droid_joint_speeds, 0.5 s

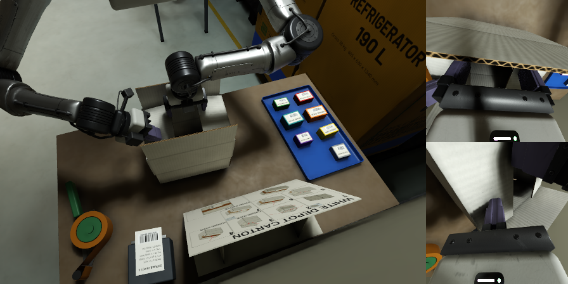R joints 37 49 -56 115 80 -59 54, 435 -130 220, 6 67 -74, 6 74 68, 0. L joints 67 15 -87 107 77 -94 87, 374 -20 229, -17 2 -98, 9 100 1, 94. Torso joints 480. Base. Camera 820 -102 808, -46 18 -87, 33 94 2

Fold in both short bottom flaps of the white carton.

[0.00, 0.00, 0.00, 0.00, 0.00, 0.00, 0.00, 0.99, -0.03, -0.03, -0.03, -0.05, -0.05, 0.02, -0.01, 0.00, 0.001, 0.000, 0.000, 0.000]
